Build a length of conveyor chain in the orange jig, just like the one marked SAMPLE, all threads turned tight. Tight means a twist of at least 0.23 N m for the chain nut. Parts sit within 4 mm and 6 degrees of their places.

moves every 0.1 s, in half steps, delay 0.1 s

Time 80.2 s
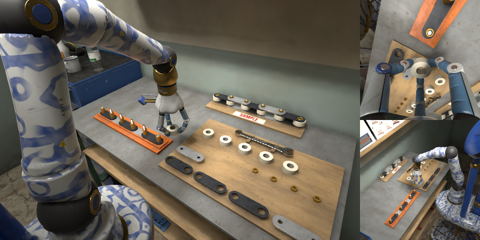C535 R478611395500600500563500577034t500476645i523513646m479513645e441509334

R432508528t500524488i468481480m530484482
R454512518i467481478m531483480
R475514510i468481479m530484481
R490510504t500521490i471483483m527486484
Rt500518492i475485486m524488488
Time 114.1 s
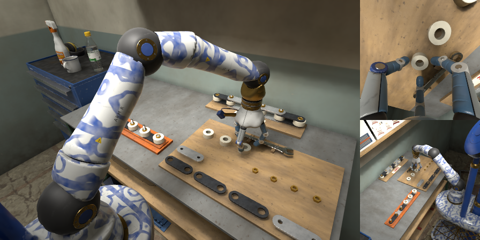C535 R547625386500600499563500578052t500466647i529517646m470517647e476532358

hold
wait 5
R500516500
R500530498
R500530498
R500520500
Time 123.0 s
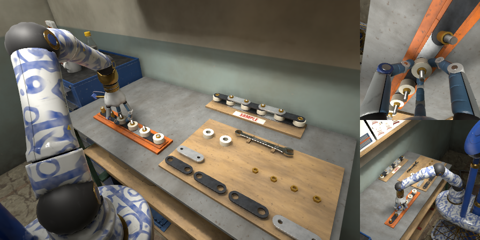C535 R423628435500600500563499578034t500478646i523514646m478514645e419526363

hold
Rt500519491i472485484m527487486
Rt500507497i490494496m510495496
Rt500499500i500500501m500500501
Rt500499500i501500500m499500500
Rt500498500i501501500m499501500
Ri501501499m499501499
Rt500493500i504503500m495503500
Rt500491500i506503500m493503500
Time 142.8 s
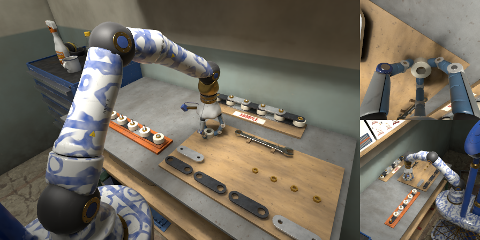C535 R517631409500600500563500578034t500476646i522513646m478512646e460529364

hold
Rt500526486m533482478
hold
hold
R500486500
R498468500
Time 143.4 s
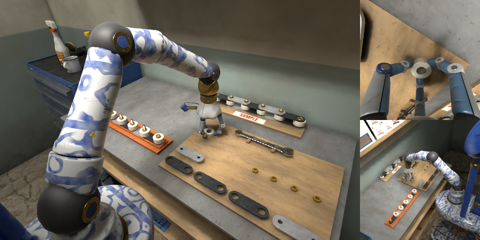C535 R517630409500600500563500578034t500477645i522514646m478513646e460529364

R489446504
R475430508
R450432519
R426444531500500502500
R410464540
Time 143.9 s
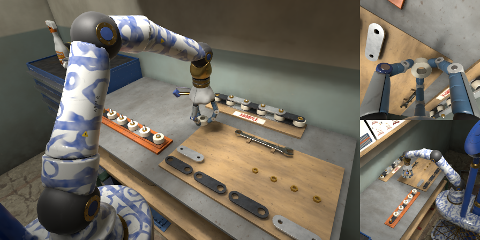C535 R506613413500600500563499578034t500477645i522514646m478513646e452522358

R404482541e451490498
R402494541
R400498542
R402500541i468479477m534483478
R402500543
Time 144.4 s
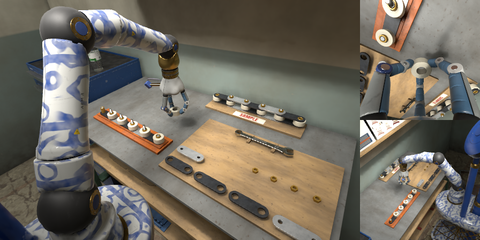C535 R479611424501600500563500578034t500477645i522514646m478513646e440520358

R400500544
R400500542
R402500541
R402500541
R400500542e458518517
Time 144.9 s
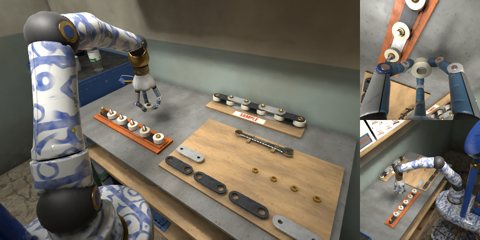C535 R454611435501600500563500578034t500477645i523513646m478513646e432522360

R400500542
R400500544
R402500541
R402500541
R402500541
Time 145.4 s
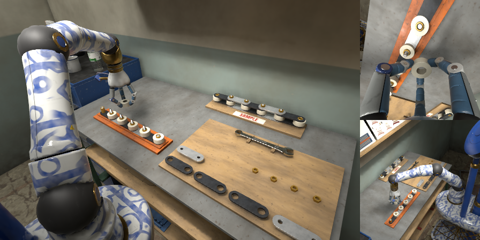C535 R423611447501600500563500578034t500477645i523513646m478513646e419530368

R400500542
R402500541t500525487i466481477m533482478
R411504538
R426510531
R449514521
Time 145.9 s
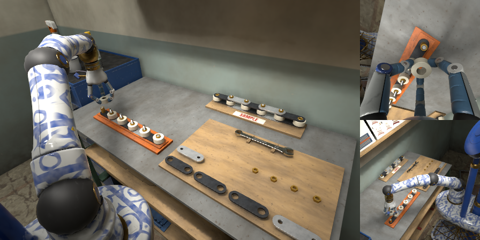C535 R398612457501600499563500577034t500477645i522514646m478513646e411545377

R470516513
R489510506
R498502500
hold
hold
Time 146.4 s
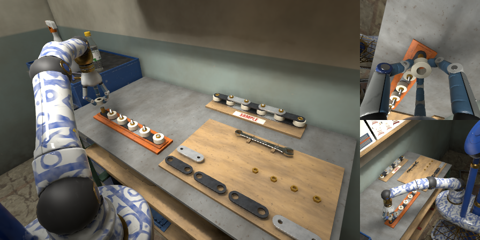C535 R394615459500600500563500577034t500477645i522514646m478513646e410548379

hold
hold
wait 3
R502512500
R502524500
R502528500
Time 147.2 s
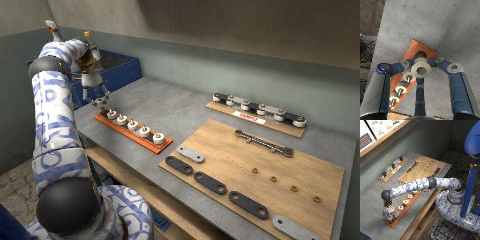C535 R394617459500600500563500577034t500477645i522514646m478513646e410548379

R502526500
R500518500
R500510500
R500506500
R502504500
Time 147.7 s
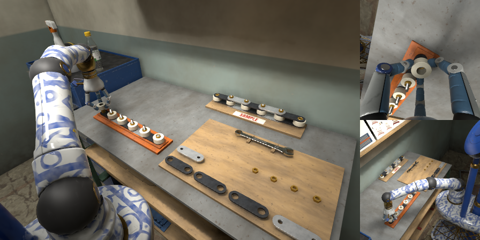C535 R395622459500600500563500578034t500477645i522514646m478513646e409549379

hold
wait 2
R500500500
R500504500
R500510500
R500516500
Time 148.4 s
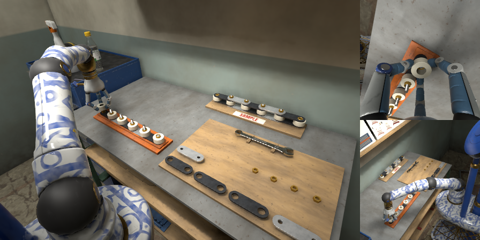C535 R395623459500600500563500577034t500477645i522514646m478513646e409549379

R500520500
R500520500
R500514500
R500508500
Rm534483478
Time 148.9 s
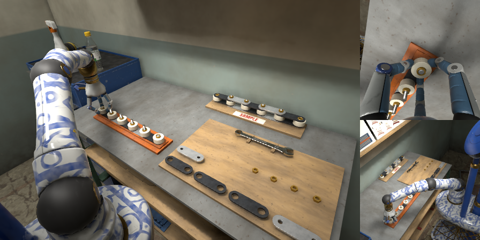C535 R395628459500600500563500577034t500477645i522514646m478513646e409551380

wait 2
Rt500513495i481489491m519491492
Rt500499500i499500500m501500500
Ri501500500m499500500
Rt500499500i501501500m499501500
Rt500499500i501501500m499501500
Rt500498500i501501500m499501500
Rt500492500i505503500m495503500
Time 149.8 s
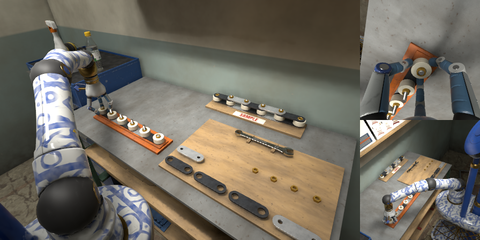C535 R395628459500600500563500578040t500474646i525515646m475515646e409551380

Ri505502500m495503500
Ri503501500m494503500
Rm495502500
hold
Rm500500501
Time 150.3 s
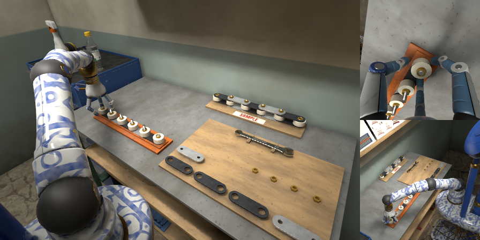C535 R395628459500600500563500577053t500467646i529517646m469518646e409551380

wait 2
R500480500t500499501m502499500
R502456498e496488490
R516436485
R533432470
R555446452
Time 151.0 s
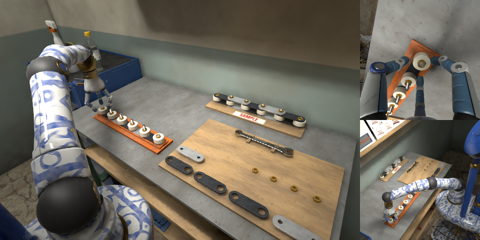C535 R397618457500600500563500578052t500466647i529517646m470517647e410543375

R570468437
R579486429
R581496429
R581498429
R581500427
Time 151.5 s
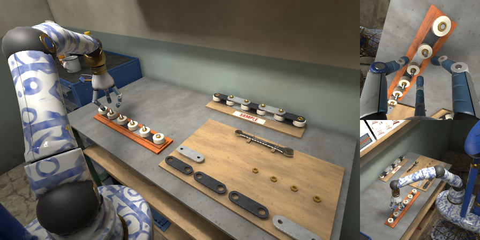C535 R417611440500600501563499578052t500466647i529517646m471517647e418524359

R581500427
R581500429
R581500429
R581500427
R581500429
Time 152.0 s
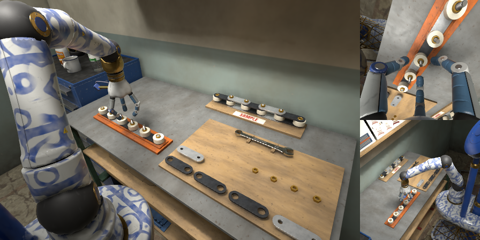C535 R439611420500600501563499578052t500466647i529517646m471517647e428513345

R581500429
R579500429
R579500429
R581500429
R581500429
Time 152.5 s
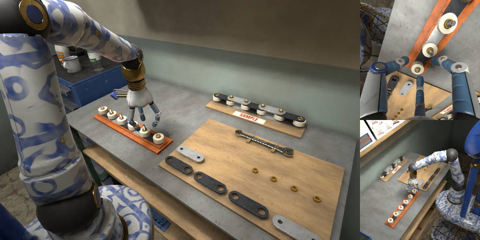C535 R461611401500600501563499578052t500466647i529517646m471517647e437509332

R579500429
R581500429
R581500429
R581500429
R581500429
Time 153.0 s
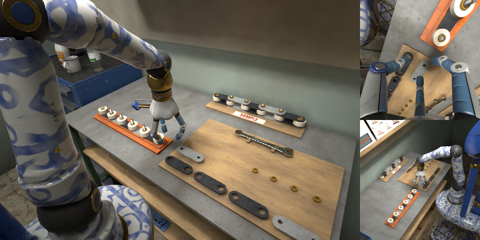C535 R484611382500600501563499578052t500466647i529517646m471517647e442507324

R579500429
R579498431
R581498431e511504518
R581500429
R579500429
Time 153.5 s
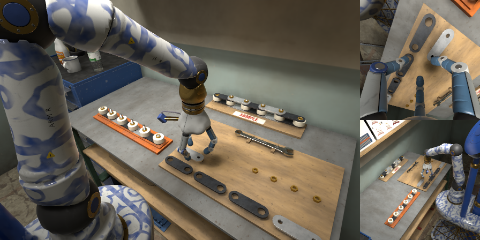C535 R506611363500600501563500578052t500466647i529517646m471517647e446508326

R581502429
R581506431
R581512431
R577518432
R565528442
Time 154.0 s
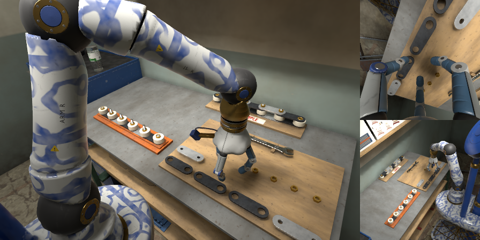C535 R528613343499600500563500578052t500466647i529517646m471517647e459513336

R551538457
R530536476499500496500
R514528489
R504516497
hold
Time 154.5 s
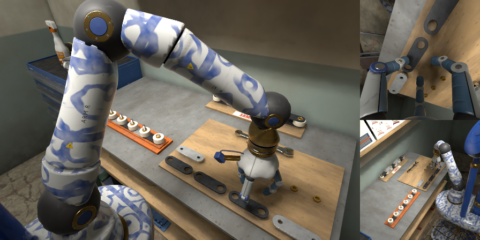C535 R538622335500600500563500578052t500466647i529517646m471517647e468517339

hold
hold
Rt500491500i493496502m507496502
hold
Ri493496502m507496502
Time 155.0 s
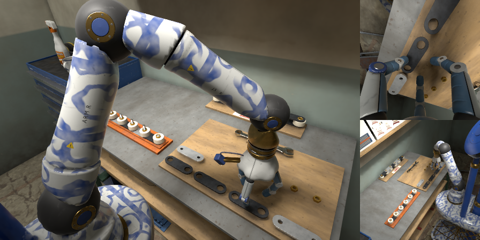C535 R538622335500600500563500578050t500459647i525515648m474515648e468517339

Ri491495501m510494500
Ri490494499m511494499
Ri489493498m511493498
Ri492495498
hold
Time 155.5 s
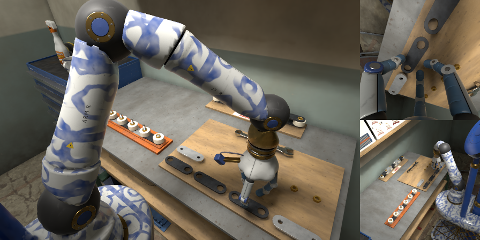C535 R538622335500600500563500578031t500457647i512507647m488507647e468517339

Rm502499499
hold
hold
R502514502
R505526503
R503526504
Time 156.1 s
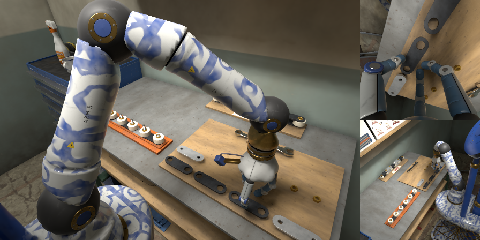C535 R539625335500600500563500578028t500457647i510506647m490506647e470518340

R500518502
hold
R500502500
hold
Rt500501499
Rt500503500i497498500m502499500
Rt500505500i495497500m504498500
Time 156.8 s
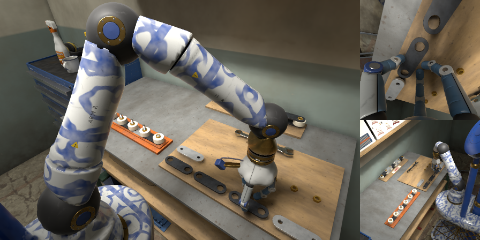C535 R539628336500600500563500578028t500457646i510506647m490505647e471519341

Rm504498500
Rt500505500i495497500m505498500
Rt500505500m504498500
Rt500505500
Rt500506500
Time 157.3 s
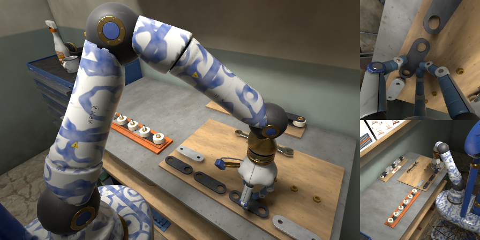C535 R538627336500600500563500578018t500463647i506503648m493503648e471519341

R500502500t500505500i497499498
Rt500505500
Rt500506498i489494494m510495494
R500502500500502500500t500517494i476486483m523487483
Rt500528488i466480469m533481470
